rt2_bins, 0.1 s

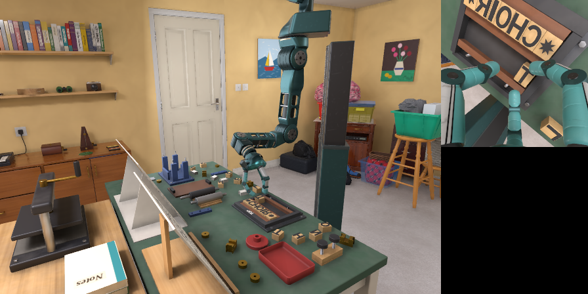R 179 308 61, -30 31 -90, 63 -64 -43, 48, tips 0 -32 152, 28 16 152, -28 16 152. Base. Camera 52 1331 526, 27 -93 -26, -96 -27 -3

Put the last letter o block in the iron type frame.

0 118 135 131 125 126 125 165 128 128 128 128 128 128 128 128 128 128 128 128
